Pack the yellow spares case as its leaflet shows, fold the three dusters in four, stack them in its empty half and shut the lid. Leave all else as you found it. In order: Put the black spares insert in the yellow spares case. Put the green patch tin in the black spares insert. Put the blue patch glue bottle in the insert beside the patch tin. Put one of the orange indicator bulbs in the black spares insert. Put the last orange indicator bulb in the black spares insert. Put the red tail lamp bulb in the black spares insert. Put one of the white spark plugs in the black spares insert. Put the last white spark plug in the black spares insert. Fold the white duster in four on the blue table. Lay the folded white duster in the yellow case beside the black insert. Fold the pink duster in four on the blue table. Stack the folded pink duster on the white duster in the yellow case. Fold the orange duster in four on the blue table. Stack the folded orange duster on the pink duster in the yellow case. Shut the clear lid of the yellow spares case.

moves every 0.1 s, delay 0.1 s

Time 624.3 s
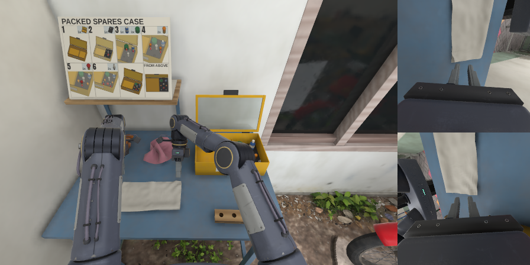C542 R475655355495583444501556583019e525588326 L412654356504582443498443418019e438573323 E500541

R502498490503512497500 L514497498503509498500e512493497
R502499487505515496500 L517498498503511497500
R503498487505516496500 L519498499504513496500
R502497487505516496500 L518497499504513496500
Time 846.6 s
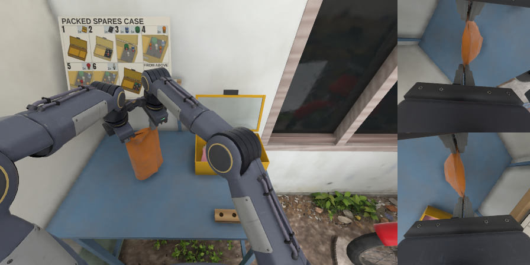C542 R451605380473594520440468573003e516562308 L430605362485594530560533427002e435532268 E500541

hold
R502500498
R503503496 L503502497
R505505495 L505506494
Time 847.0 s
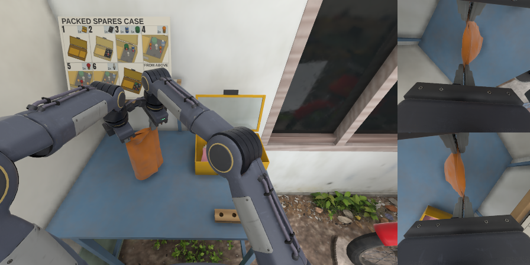C542 R451606379473594520440468573003e517561307 L431606362486594530560532427002e435532268 E500541

R506506494 L505507493e504499498
R506507493 L505507493
R508506491 L508506492
R510505488 L510505489
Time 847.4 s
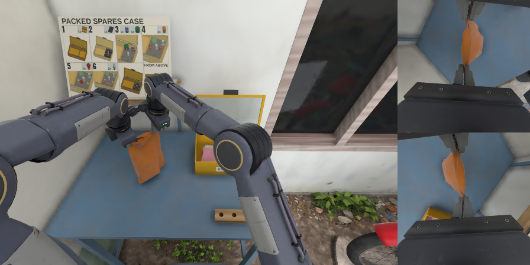C542 R454609376473594520440468573003e521556305 L433609359485594530560533427002e435531266 E500541

R511504487 L510503487
R511504487 L511504487
R511504488 L510504488
R511504488 L510504488
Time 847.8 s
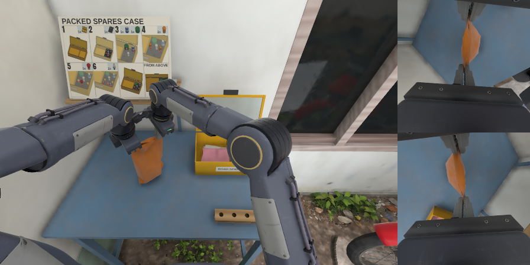C542 R458611371473594520440467573003e527550301 L437611354485594530560533427002e433531263 E500541

R510504488 L510504487
R510504488 L511505487
R511507488 L510507487
R511510488 L510510488
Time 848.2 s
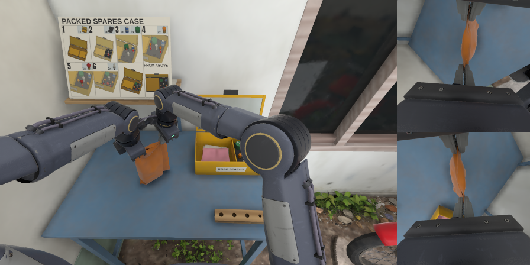C542 R462614366473594520440467573003e531546298 L441614349485594530560533427002e432531260 E500541

R510511488500499501500 L510511488501500500500
R510511487 L510511487501500501500
R510510487 L510510488
R510511488501500500500 L510511488
